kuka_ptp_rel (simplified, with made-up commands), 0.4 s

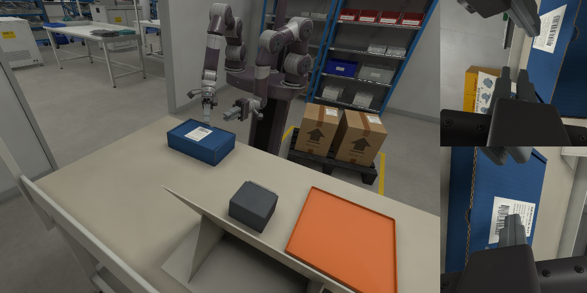R joints -14 34 23 107 -31 -33 -77, 535 -4 123, 60 44 -67, 55 37 74, 0. L joints -22 15 80 89 12 -89 -88, 478 69 146, 98 -17 -8, -8 -1 -100, 12. Torso joints 728. Base. Camera 1219 582 592, -67 -49 -56, -61 79 4

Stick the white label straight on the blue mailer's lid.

R: PTP_REL {A1 0.76, A2 -1.21, A3 -0.11, A4 1.19, A5 -1.11, A6 0.00, A7 0.46}
L: PTP_REL {A1 1.39, A2 -2.40, A3 -0.21, A4 2.34, A5 -1.36, A6 0.10, A7 -0.33}
